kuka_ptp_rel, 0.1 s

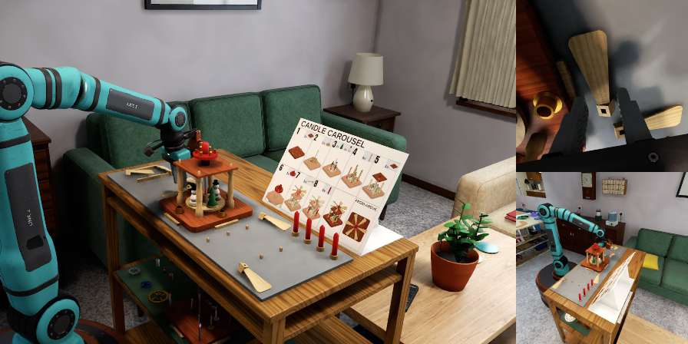R joints -17 -8 120 -3 59 19, 563 142 56, 15 0 -99, 1 100 0, 32. Base. Camera -205 -1133 675, 61 70 -36, 77 -64 4

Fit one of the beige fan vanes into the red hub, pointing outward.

PTP_REL {A1 0.09, A2 0.34, A3 0.63, A4 -0.01, A5 -0.97, A6 -0.04}
